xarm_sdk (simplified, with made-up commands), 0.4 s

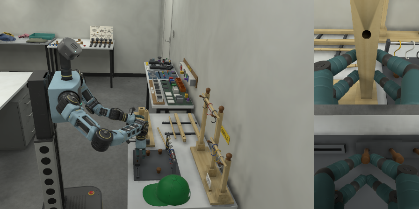R 473 -222 60, 0 0 -100, 10 100 0, 7, tips 19 -13 131, 19 11 131, -19 5 131, -19 -7 130. L 536 -4 176, 95 -8 -31, -8 -100 -1, 17, tips 19 16 129, 19 -17 131, -19 -16 130, -19 16 130. Base. Camera 252 -1598 1060, 20 89 -42, 98 -20 5
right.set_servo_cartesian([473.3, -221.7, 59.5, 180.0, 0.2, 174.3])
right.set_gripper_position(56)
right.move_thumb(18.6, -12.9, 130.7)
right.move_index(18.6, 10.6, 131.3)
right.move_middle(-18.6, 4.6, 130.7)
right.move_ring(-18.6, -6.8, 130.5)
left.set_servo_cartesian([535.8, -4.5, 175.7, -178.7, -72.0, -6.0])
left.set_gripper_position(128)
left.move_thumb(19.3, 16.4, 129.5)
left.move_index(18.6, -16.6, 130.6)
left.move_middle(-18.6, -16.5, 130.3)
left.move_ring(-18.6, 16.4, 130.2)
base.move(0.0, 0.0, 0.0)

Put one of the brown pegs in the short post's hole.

right.set_servo_cartesian([474.4, -220.5, 88.0, 180.2, 0.6, 174.3])
right.set_gripper_position(0)
right.move_thumb(18.6, -4.0, 127.5)
right.move_index(18.6, -3.3, 125.3)
right.move_middle(-18.6, -6.8, 125.2)
right.move_ring(-18.6, 4.3, 125.5)
left.set_servo_cartesian([517.7, -2.6, 174.1, -178.8, -72.3, -6.4])
left.set_gripper_position(192)
left.move_thumb(19.6, 22.4, 129.6)
left.move_index(18.6, -22.7, 130.9)
left.move_middle(-18.6, -22.7, 130.5)
left.move_ring(-18.6, 22.3, 130.3)
